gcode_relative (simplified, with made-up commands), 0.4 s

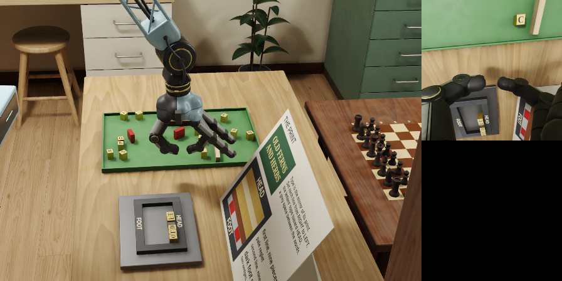R 612 138 89, 7 -1 -100, 100 3 7, 18, tips 0 -22 158, 30 124 157, 0 19 160, -30 123 159. Camera 698 -1245 1030, -1 84 -55, 100 3 3

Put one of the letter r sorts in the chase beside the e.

G91 G1 X26.8 Y115.2 Z-7.6 A0.2 B0.0 C-4.3 S18.5
